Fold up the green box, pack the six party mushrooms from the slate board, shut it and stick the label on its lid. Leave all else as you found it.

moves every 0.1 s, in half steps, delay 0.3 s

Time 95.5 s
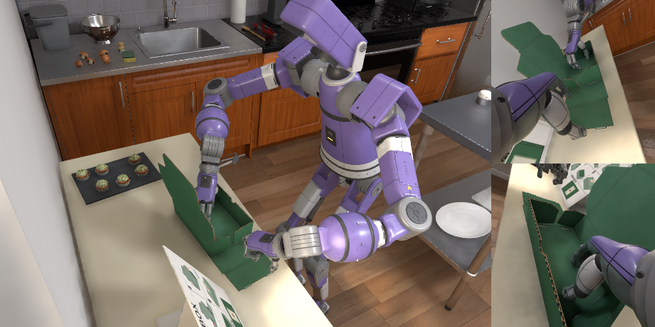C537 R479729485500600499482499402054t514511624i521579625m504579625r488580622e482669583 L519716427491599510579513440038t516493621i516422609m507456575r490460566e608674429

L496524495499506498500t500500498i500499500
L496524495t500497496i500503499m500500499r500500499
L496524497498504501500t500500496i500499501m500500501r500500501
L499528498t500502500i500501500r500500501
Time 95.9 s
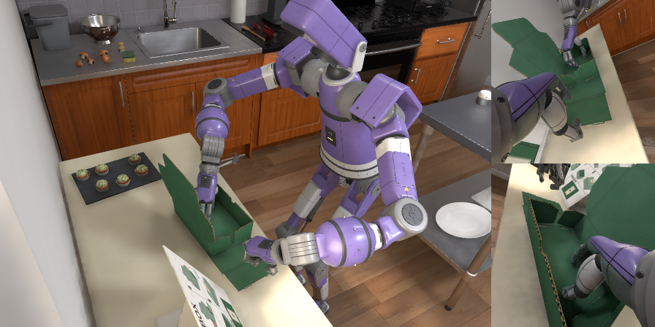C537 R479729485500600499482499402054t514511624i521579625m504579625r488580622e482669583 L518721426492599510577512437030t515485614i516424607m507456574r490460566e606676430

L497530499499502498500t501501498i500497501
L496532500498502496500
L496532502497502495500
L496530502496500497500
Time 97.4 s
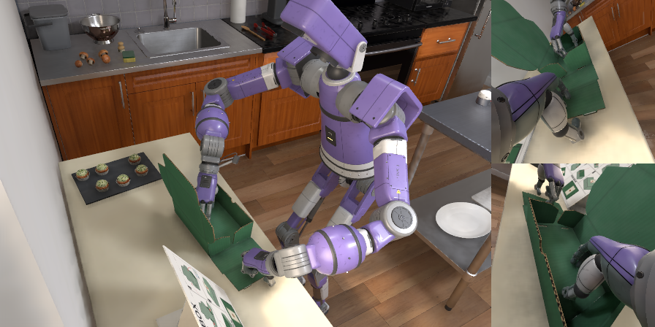C537 R479729485500600499482499402054t514511624i521579625m504579625r488580622e482669583 L518732427495600507575508435029t517484607i516422608m507456575r490460566e603679432

L489512514
L490512511
L494510510
L494508507504500503500
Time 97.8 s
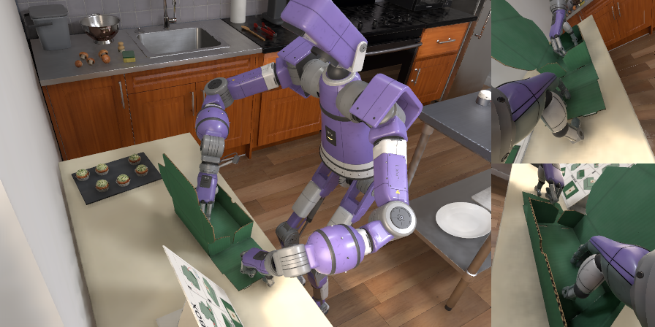C537 R479729485500600499482499402054t514511624i521580625m504579625r488580622e482669583 L517733428495600507575508435029t516484607i516422608m507456575r490460566e602680432

L495504504512500512500
Ri500499500 L497500504522500523500t501498499e514512507
L496494502527500529500
L496490502528500531500t502497499
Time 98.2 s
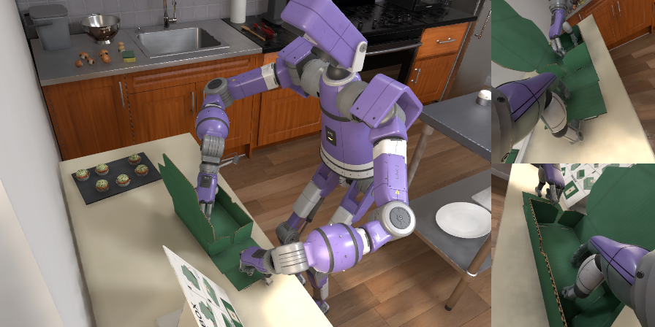C537 R479729485500600499482499402054t514511624i521579625m504579625r488580622e482669583 L516733429494600507575509435030t515485607i516422608m507456575r490460566e603681432

Rm500501500 L495482504528498531500
L494476507528498531500
L492472511524500526500
L489470514518500520500t502497498
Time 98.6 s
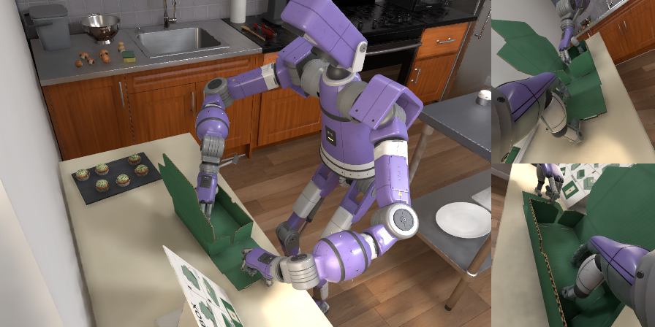C537 R479729485500600500482500402054t514510624i521579625m504579625r488580622e482669583 L516731428476594524571534439030t515485607i516422608m507456575r490460566e606684434

Rt502507500 L484470518513500514500
Ri500500501m500500501 L484476518507500506500t502497499
L492496506491500486500
L502520490473500466500
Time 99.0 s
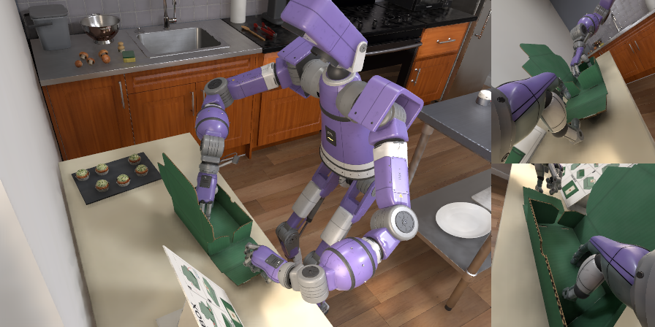C537 R479729485500600500482500402055t512509624i521577625m504579624r488580622e482669583 L515724430461585536565553445029t516484607i516422608m507456575r490460566e607686436

L506540484464502457500
Ri501502500 L507548486465502459500t500501500
Rt503507500 L504548489471500467500e483480488
Rt503506500 L500540496477500475500t499502501
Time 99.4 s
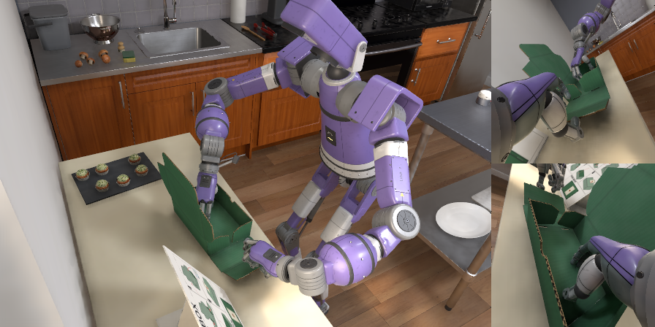C537 R479729485500600499482499402055t512509624i520577625m504579625r488580622e482669583 L516725429473593527570538440027t517481606i516422608m507456575r490460566e606682433

L495524503487500486500
L491512509
L492510511t499501500
L492510511503500501500
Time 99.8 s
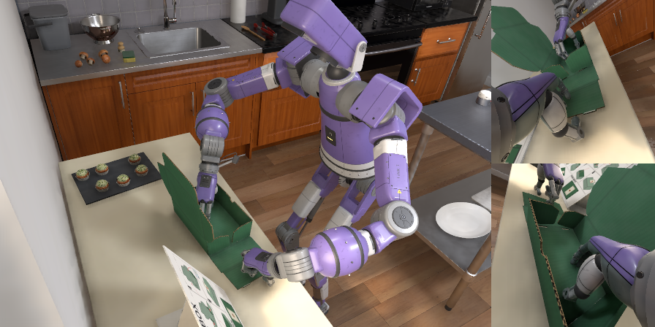C537 R479729485499600499482499402055t512509624i521577625m504579625r488580622e482669583 L517733427494599508575510435028t517483606i516422608m507456575r490460566e603679432

Rt503507501 L494506507512500512500
L497498504522500523500
L500492500526500527500
L500486500526500527500
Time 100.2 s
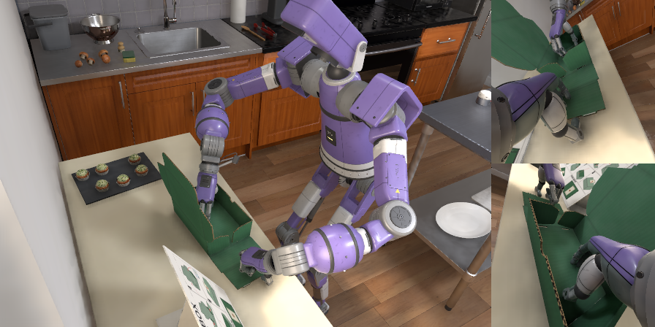C537 R479729485499600499482499402055t512509623i521577625m504579625r488580622e482669583 L516733429494600507575509435029t516484607i516422608m507456575r490460566e603680432

Rt503508500i500501500 L499478498524498528500
Rt503509500 L497472499524498526500
L495470503520498524500
L493468508518500520500t501499500
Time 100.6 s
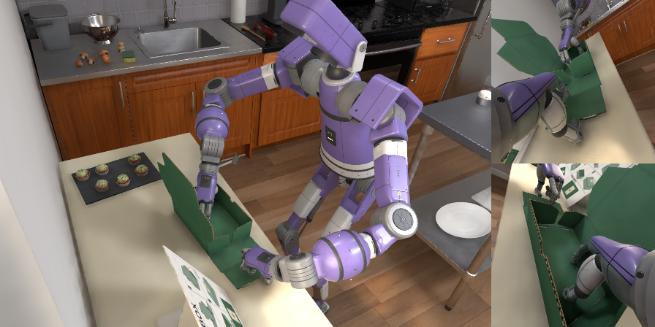C537 R479729485500600499482499402055t512508624i521577625m504579625r488580622e482669583 L516730429477594524572533438030t515484607i516422608m507456575r490460566e606683434

L488466512515500517500
L485468516511500510500t501498499
L483468519508500507500t501497499
L480468523504500505500
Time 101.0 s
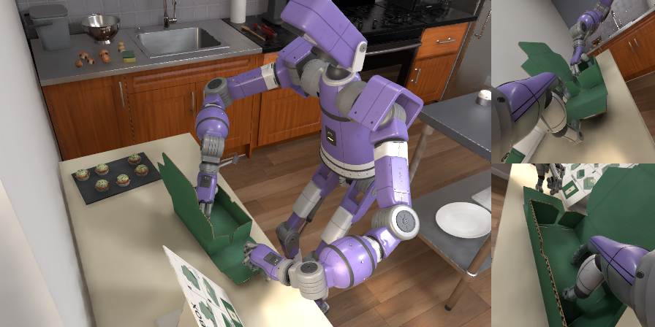C537 R479729485499600500482499402055t512509624i521577625m504579625r488580622e482669583 L515723430463586535566551445031t516485607i516422608m507456575r490460566e607685436

L477466526
Rt503508500 L477464526500500500500e503488492
L476464529499500498500t499501500
L472466533
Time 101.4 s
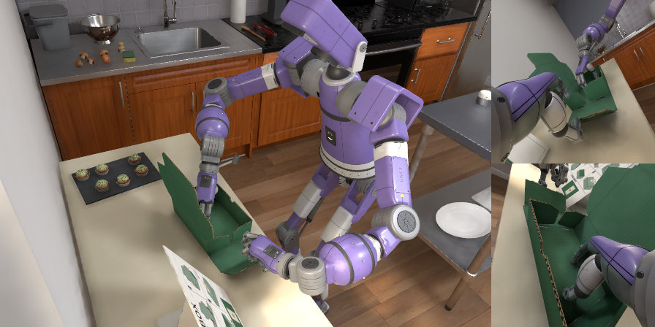C537 R479729485500600499482499402055t512509624i521577625m504579625r488580622e482669583 L512716434459583539563556447028t517482606i516422608m507456575r490460566e608685436

L468472540499500498500
L464474546499500498500
L460480552498500496500
Rt503507500 L457486554496500497500
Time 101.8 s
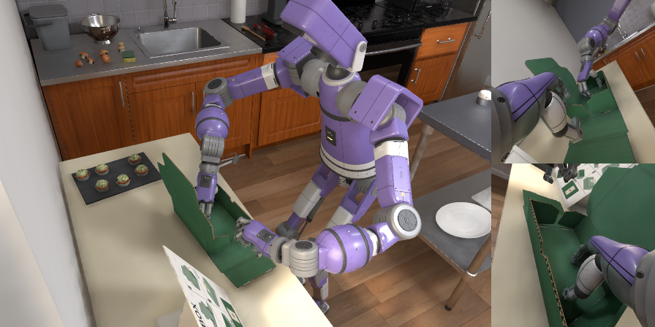C537 R479729485499600499482499402055t512509624i521577625m504579625r488580622e482669583 L507709441460583538564555446028t516483607i516422608m507456575r490460566e607683434

L457494554496500495500
L458502555495500494500
L463508548494500492500e470496501
Rt503507501 L469510541495500494500e473496499
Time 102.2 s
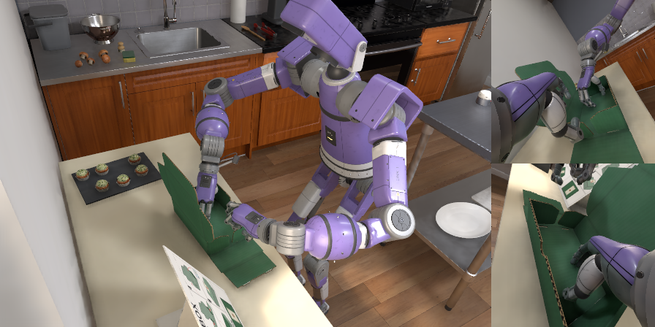C537 R479729485499600499482499402055t512509624i521577625m504579625r488580622e482669583 L499705452462585536565553445029t516483607i516422608m507456575r490460566e601684435

L482508522496500497500
L495504504
Rt503508500 L514496473
Rt503509500 L532492447
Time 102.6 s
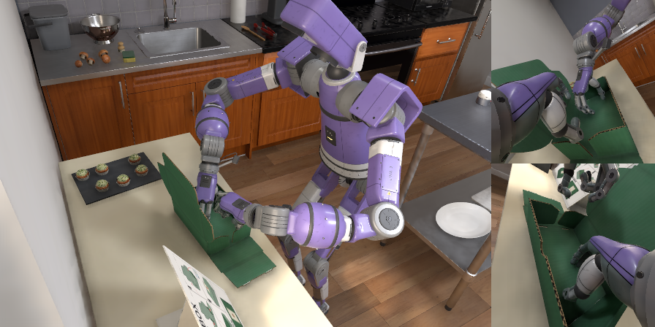C537 R479729485500600499482499402055t512508624i521577625m504579625r488580622e482669583 L493706461466588533567547443029t516483607i516422608m507456575r490460566e596683435

L547490427
L553492420
L554496419499504498500
L556500418499508498500
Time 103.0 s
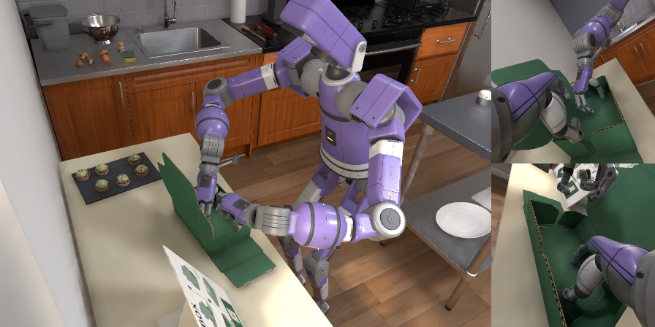C537 R479729485500600500482499402055t512509624i521577625m504579625r488580622e482669583 L497705455466588532567547443029t516483607i516422608m507456575r490460566e601681433

Rt503508500 L558500417502514499500
L557500420502518499500e501476488
L549498430504518503500
L540500444504514505500
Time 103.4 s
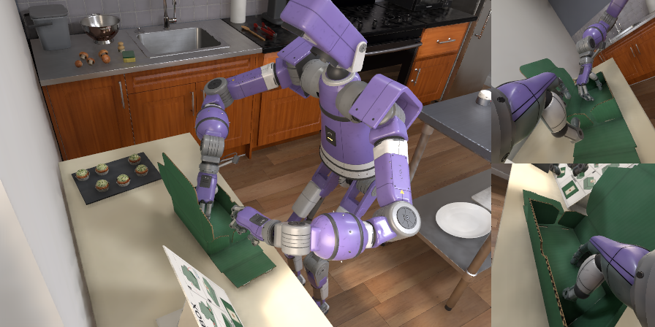C537 R479729485500600499482499402055t512509624i521577625m504579625r488580622e482669583 L509704439467588533565547440029t516483607i516422608m507456575r490460566e606678431

L523502465505510502500
L507502486502504499500
hold
Rt503507500
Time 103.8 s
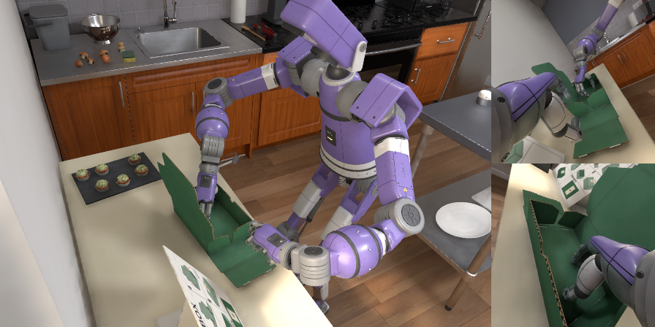C537 R479729485500600499482499402055t512509624i521577625m504579625r488580622e482669583 L519703426468586539557550435029t516483607i516422608m507456575r490460566e604675429

hold
hold
hold
L497504499
Rt503507501
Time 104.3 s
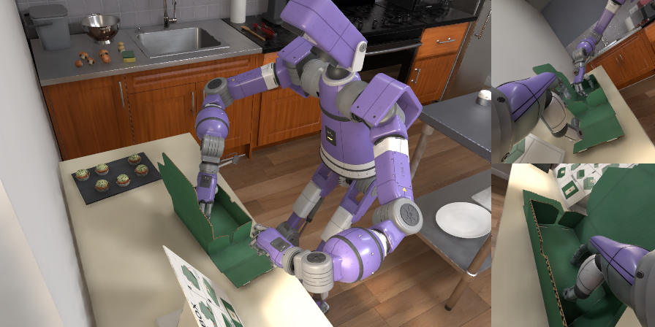C537 R479729485499600499482499402055t512509624i521577625m504579625r488580622e482669583 L519703425469586540557550435029t516483607i516422608m507456575r490460566e604675429

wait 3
Rt503509500
hold
Ri500500501
hold
hold
L494528501489496490500
Rt503508500i500501500 L491556504479490479500
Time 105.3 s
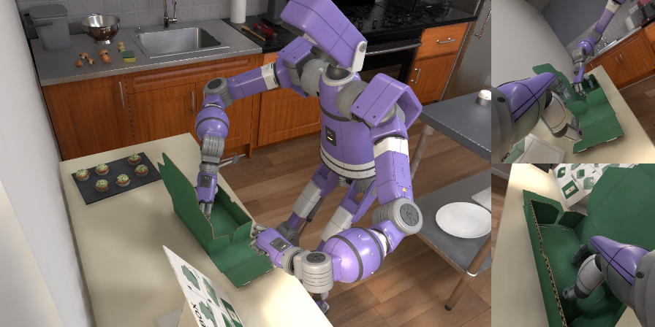C537 R479729485500600499482499402055t512509624i521577625m504579625r488580622e482669583 L519704425469586540557550435029t516483607i516422608m507456575r490460566e604675430

Rt503507500 L490572507474486473500
Ri500502500 L488570508474486473500
L488568508473488475500
L488570508475488476500
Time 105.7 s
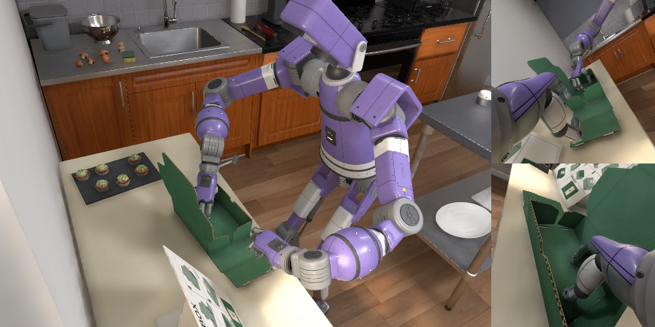C537 R479729485500600499482499402055t512509624i521577625m504579625r488580622e482669583 L519711426476592530564538433029t516483607i516422608m507456575r490460566e605676430

L493572508481492483500e493506503
L494568507488496488500
L495552504
L494534505
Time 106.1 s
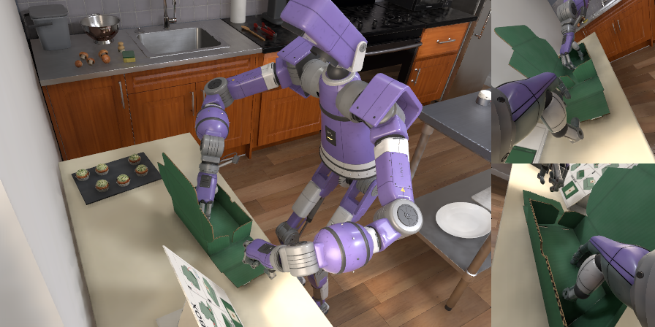C537 R479729485500600499482499402055t512509624i521577625m504579625r488580622e482669583 L517725427492599512574514434029t516483607i516422608m507456575r490460566e604677430

L492514506
L492514511
L491514513i499500500
L491514513
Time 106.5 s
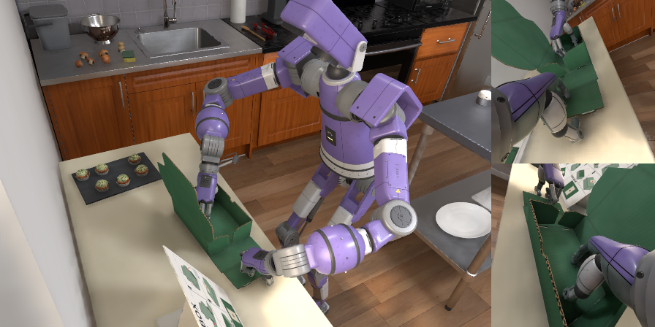C537 R479729485499600499482499402055t512509624i521577625m504579625r488580622e482669583 L517733428495600508575509435028t516483606i516423608m507456575r490460566e602679432

L494512510502500499500
L494508507503500501500t502500500
L496506506512500512500
L497500504522500523500t502500500
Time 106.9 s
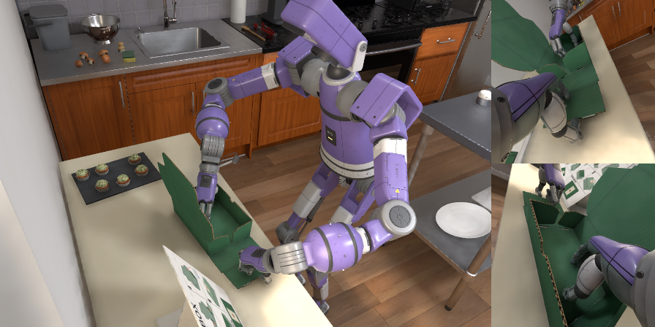C537 R479729485499600499482499402055t512509624i520577625m503579625r488580622e482669583 L516733430495600507575508435029t515484607i516423607m507456575r490460566e602679432

L499496503527500529500
L499492503528500531500t502499500
L497484504530500530500
L497478504530500530500
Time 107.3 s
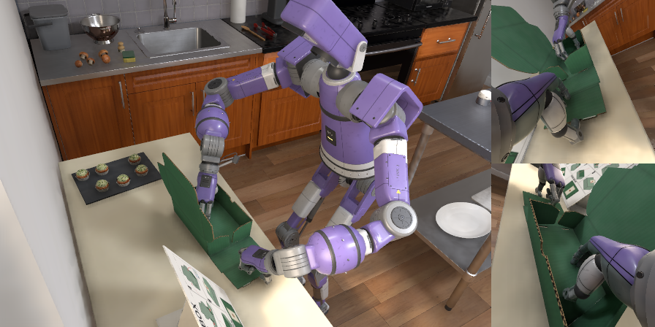C537 R479729485499600499482499402055t512509624i520577625m503579625r488580622e482669583 L515732430486598515574520436030t515484607i516423608m507456575r490460566e605681433

L494472507524500526500
L490472511518500520500t502498499
L486470518513500514500
L485476520t502497499
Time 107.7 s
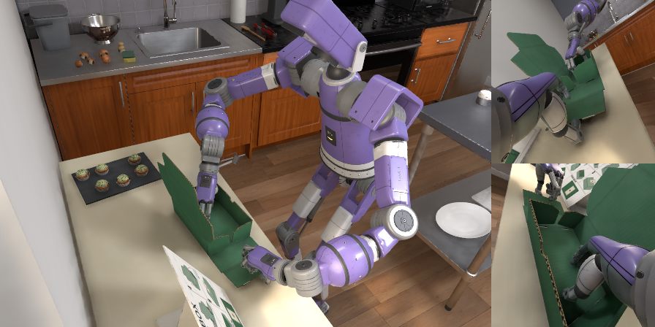C537 R479729485499600499482499402055t512508624i520577625m503579625r488580622e482669583 L515728430466588532568547443030t515485607i516423608m507456575r490460566e606685436

L493496508490500487500e505482487
L501522493473502466500e500466476
L507542486464502457500
L507546486466502461500
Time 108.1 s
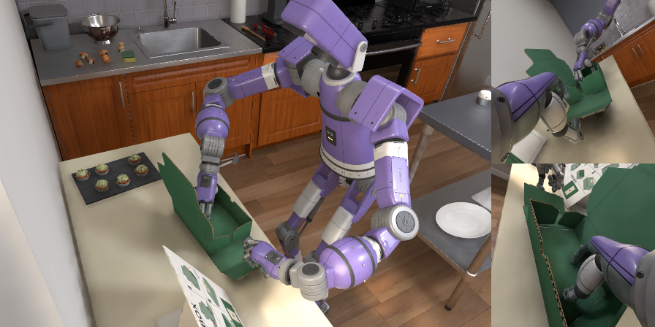C537 R479729485499600499482499402055t512508624i520577625m503579625r488580622e482669583 L514721432460584537564554446029t516483607i516423608m507456575r490460566e608684435

L504530489477500475500
L501512493t499501500
hold
L499502498
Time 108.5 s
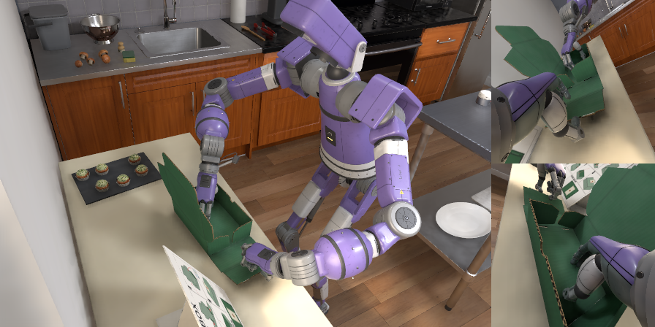C537 R479729485500600499482499402055t512509624i521577625m504579625r488580622e482669583 L516730429486598516574521436027t518482606i516423608m507456575r490460566e605679432

Lt499501500
hold
hold
hold
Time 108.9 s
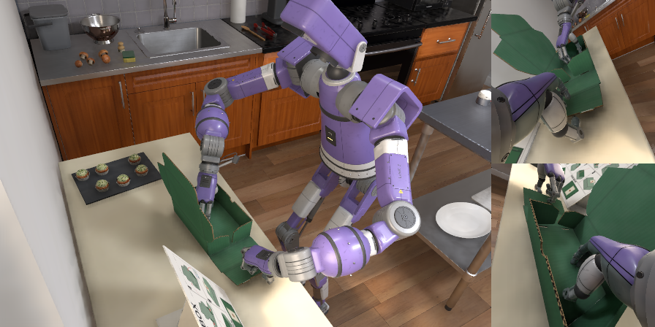C537 R479729485500600499482499402055t512509624i521577625m504579625r488580622e482669583 L517730428487598514574519436028t516483607i516423608m507456575r490460566e605679432

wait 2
L497516499493500490500
L496530500485500483500
L492526506
L490514511496500495500
L490512516
L490512516503502501500
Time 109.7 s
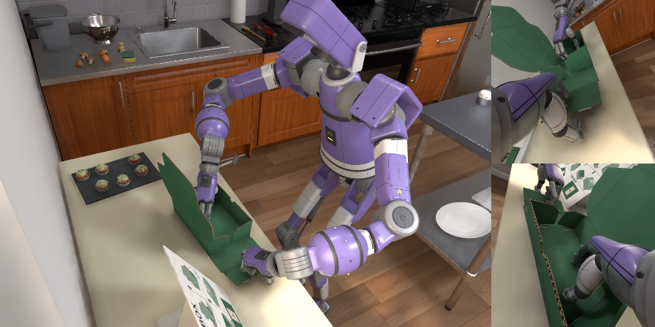C537 R479729485500600499482499402055t512509624i521577625m504579625r488580622e482669583 L517733428494600508575510435028t516483607i516423607m507456575r490460566e603679431

L491506513511502510500
L494502510521500521500
L494496507526500527500
L496490506527500529500t502498500
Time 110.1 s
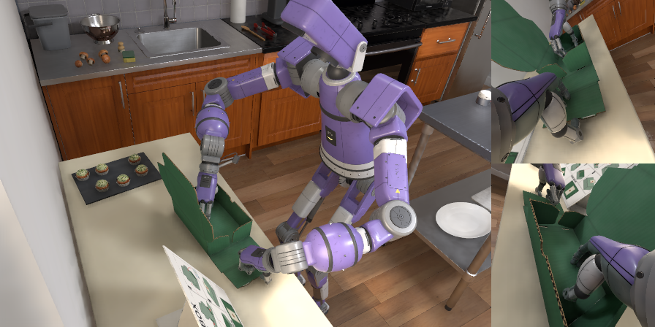C537 R479729485499600499482499402055t512509624i520577625m503579625r488580622e482669583 L516733430494600507575509435030t515484607i516423608m507456575r490460566e603679432

L494482507526500527500
L494474507526498527500t502497499
L492468511523500525500
L489468514519500522500t502496499
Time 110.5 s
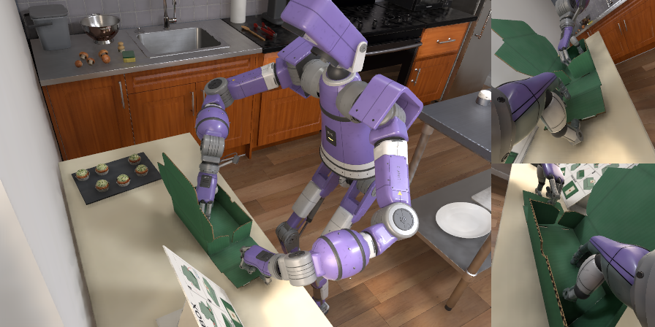C537 R479729485499600499482499402055t512508624i520577625m503579625r488580622e482669583 L515731430477595523572532438031t515486607i516423608m507456575r490460566e606683434

L486468518516500515500e504504503
L487470515511500510500
L487466510508500507500
L485468516
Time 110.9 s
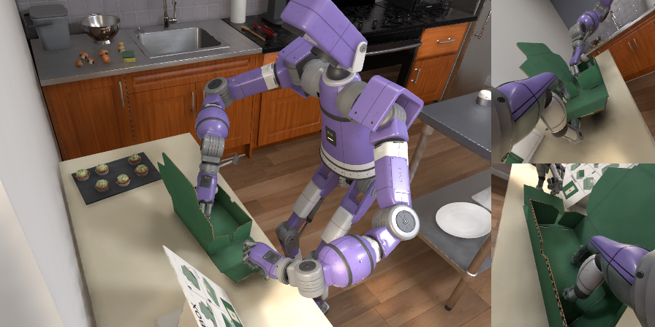C537 R479729485500600499482499402055t512509624i520577625m503579625r488580622e482669583 L514724432462586535565552444028t516483607i516423608m507456575r490460566e607685435

L481464520
L478464524499500498500
L476466529
L474468534
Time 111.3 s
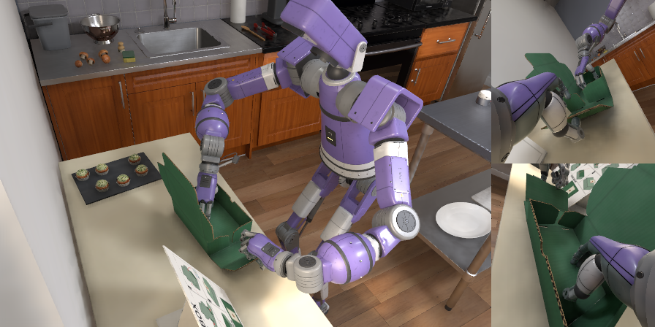C537 R479729485500600499482499402055t512509624i521577625m504579625r488580622e482669583 L511716436459582539563557447028t517483607i516423608m507456575r490460566e608684435

L468470540497500499500t499499500
L462474547496500497500t499500500
L459480553e479494497
L459488553498500496500
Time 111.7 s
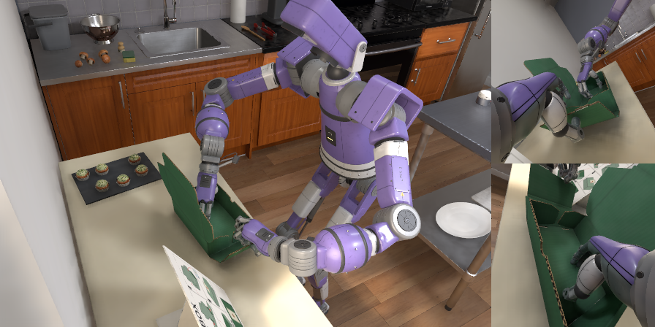C537 R479729485500600499482499402055t512509624i521577625m504579625r488580622e482669583 L507709442460583538563556446028t517483607i516423608m507456575r490460566e606683434

L458498555496500495500
L457510558495500494500m499501499
L459520553496500491500
L467526542496498491500
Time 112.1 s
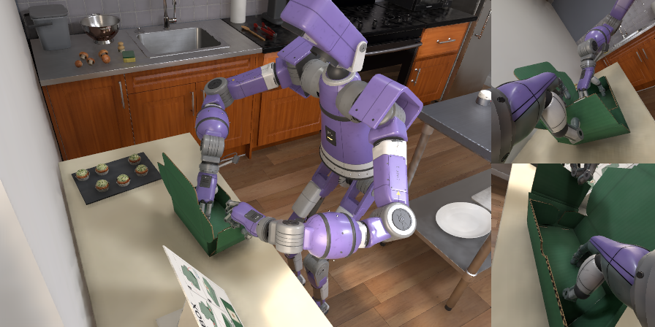C537 R479729485499600499482499402055t512509624i520577625m503579625r488580622e482669583 L499704452462585536565553445029t515484607i516423608m507455575r490460566e601682433

L477526526m500503499
L492522506t502498499
L514502473503500501500m501501499
L532494447
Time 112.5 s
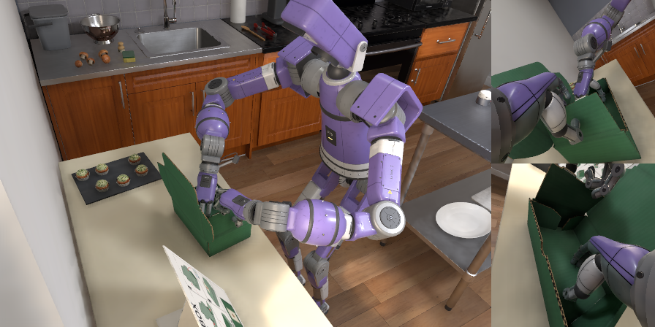C537 R479729485499600499482499402055t512509624i520577625m503579625r488580622e482669583 L492705462467589531567546442029t515483607i516423608m506455575r490460566e595682434

L547492427t500501500
L553494420
L555498416502504499500e539478484
L556502418502508499500t499501500
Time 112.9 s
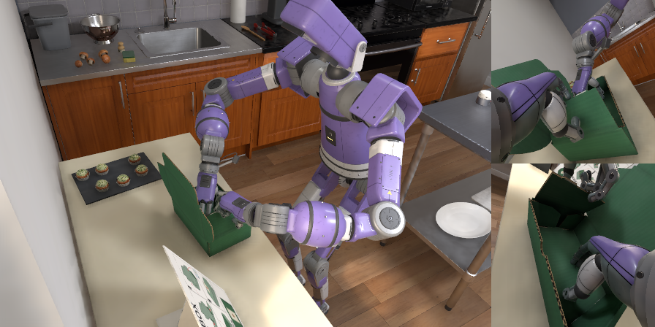C537 R479729485500600499482499402055t512509624i521577625m504579625r488580622e482669583 L496705456466588532567547442027t517482606i516423608m506457574r490460566e600681433

L556500418500514500500
L555498421500518500500
L548498429504518503500
L541500441506514504500
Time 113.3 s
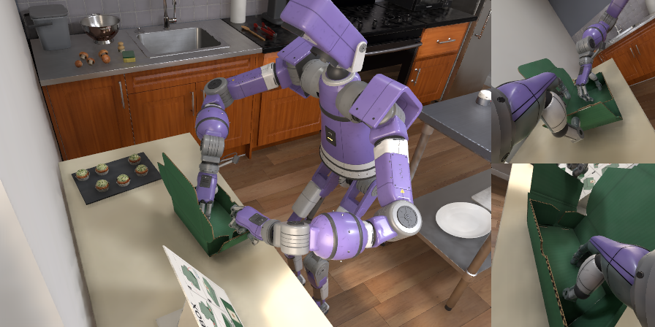C537 R479729485500600499482499402055t512509624i521577625m504579625r488580622e482669583 L508704440467588534565547441028t516483606i516423608m507457574r490460566e606677430

L524502467504510503500
hold
hold
hold
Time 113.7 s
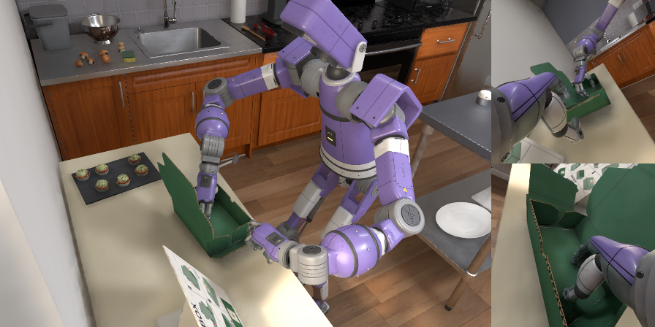C537 R479729485500600499482499402055t512509624i521577625m504579625r488580622e482669583 L518704427468586539557550435028t516483607i516423608m507457574r490460566e605675429

L496502497
hold
hold
hold
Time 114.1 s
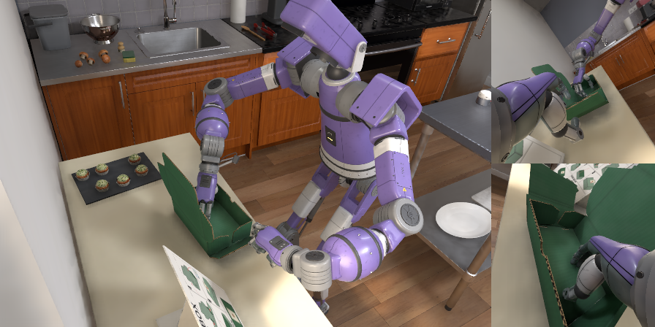C537 R479729485500600499482499402055t512509624i521577625m504579625r488580622e482669583 L519704427469586540556550434028t516483607i516423608m507457574r490460566e604675429

Lt500501501i500499502m500500501
Lt501505508i500493510m499499512r500501505
Lt503513515i502483516m498487534r499500523
Lt498522515i503477513m498456547r498475549
Lt497522509i504484507m498442537r498439549
Lt499514502i504493502m499451516r499440529
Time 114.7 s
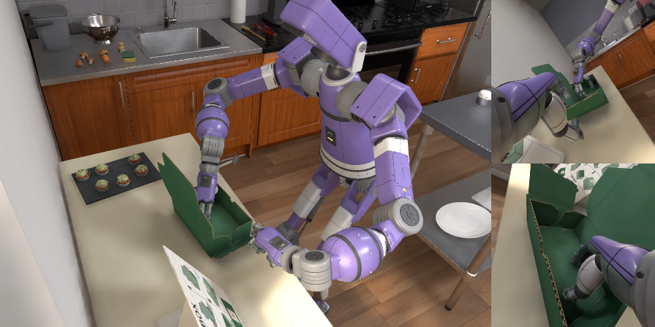C537 R479729485500600499482499402055t512509624i521577625m504579625r488580622e482669583 L519704426469586540556550434034t517486612i516418615m506457582r490461570e604675429

Lt500506500i503496500m500478501r499460506
Lt500503499m500491499r500483498
Li500498499
Lr500496499
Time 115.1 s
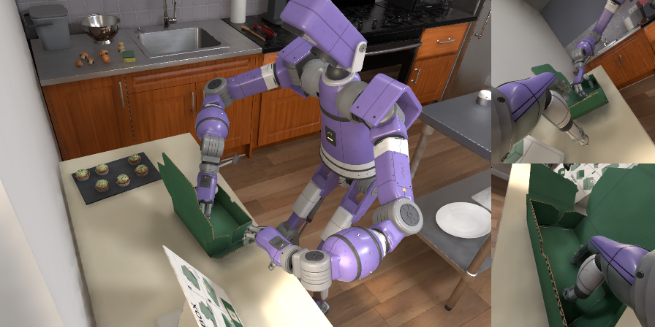C537 R479729485500600499482499402055t512509624i521577625m504579625r488580622e482669583 L519704426469586540556550434096t515510624i520397625m504399626r488404623e604675429

hold
hold
hold
hold
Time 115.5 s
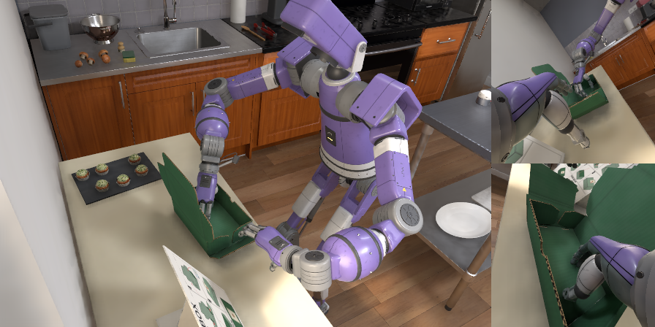C537 R479729485500600499482499402055t512509624i521577625m504579625r488580622e482669583 L519704426469586540556550434096t515512623i521395624m504394625r488393622e604675429

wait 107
L501502497502500499500t500497501i500501501m500501500r500501500
L508506489504502500500t500489502i500511502m500506500r500506500
L516510482506506504500t500484501i500516501m500512500r500512500
L513512485t500486500m500512500r500512500
L506514493504502503500t500490500i500509500m500512500r500512500
L501516497504500503500t500489500i500511500m500512500r500512500
L497516499t500487500i500512500m500512500r500512500
